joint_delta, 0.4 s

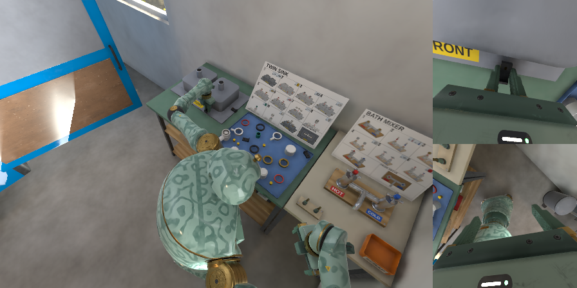R joints 136 50 -87 126 -99 123 -143, 365 -189 292, 0 0 -100, 0 -100 0, 110. L joints 120 127 -103 78 114 -107 27, 118 738 40, 0 0 -100, 66 -75 0, 21. Torso joints 221. Base. Camera 92 -250 1067, 4 56 -83, 99 -12 -3

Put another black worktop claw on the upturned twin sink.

L516500470491482528484492 B500500500
